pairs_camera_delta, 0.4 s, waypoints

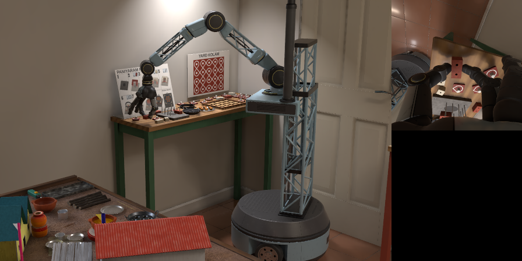R -285 -94 3179, -3 96 28, -83 -18 52, 21, tips 0 -23 176, 30 106 171, 0 21 178, -30 106 171. Base. Camera 770, 0 -97 -25

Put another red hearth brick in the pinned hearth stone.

position x=+55 y=-40 z=+59 rotation rx=-0.5 ry=-34.1 rz=-9.1 grip=-15 thumb thumb_x=+0 thumb_y=+3 thumb_z=-1 index index_x=+0 index_y=+0 index_z=+0 middle middle_x=+0 middle_y=-6 middle_z=-2 ring ring_x=+0 ring_y=+0 ring_z=+0 | base forward=+0 left=+0 turn_left=+0.0
